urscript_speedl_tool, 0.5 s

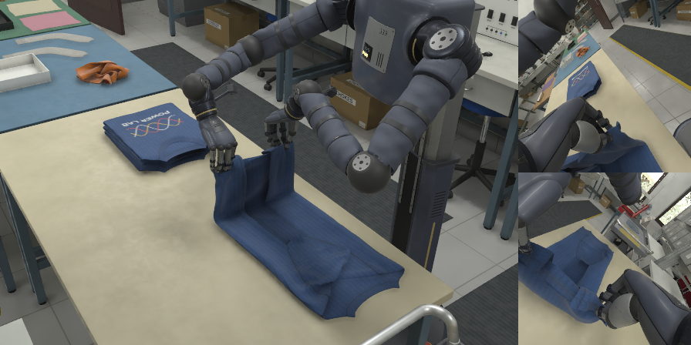R -88 802 1295, 0 100 0, 60 0 -80, 2, tips 15 34 125, 22 52 126, 2 50 127, -13 48 122, -28 49 109. L 74 802 1418, 0 100 0, 61 0 -80, 0, tips 14 -37 125, 22 -53 126, 1 -51 125, -13 -47 122, -27 -49 109. Base. Camera 1783, 0 54 84, 100 0 0

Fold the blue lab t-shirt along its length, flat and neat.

speedl(in_tool([-0.002, 0.090, -0.090, 0.00, 0.00, 0.00]), a=5) # right
rq_move(255) # right
set_thumb([0.000, 0.000, 0.000]) # right
set_index([0.000, 0.000, 0.000]) # right
set_middle([0.000, 0.000, 0.000]) # right
set_ring([0.000, 0.000, 0.000]) # right
set_little([0.000, 0.000, 0.000]) # right
speedl(in_tool([0.001, 0.089, -0.089, 0.00, 0.00, 0.00]), a=5) # left
rq_move(255) # left
set_thumb([0.000, 0.000, 0.000]) # left
set_index([0.000, 0.000, 0.000]) # left
set_middle([0.000, 0.000, 0.000]) # left
set_ring([0.000, 0.000, 0.000]) # left
set_little([0.000, 0.000, 0.000]) # left
set_base([0.000, 0.000, 0.000])
